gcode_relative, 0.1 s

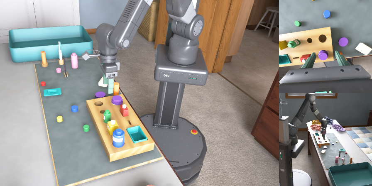R 363 -325 836, 0 1 -100, -90 -43 -1, 67. Base. Camera 1246 -162 1400, -83 -3 -55, -8 99 8

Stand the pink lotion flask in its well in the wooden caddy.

G91 G1 X-18.7 Y-14.6 Z-0.1 A0.0 B0.0 C0.0 S60.0
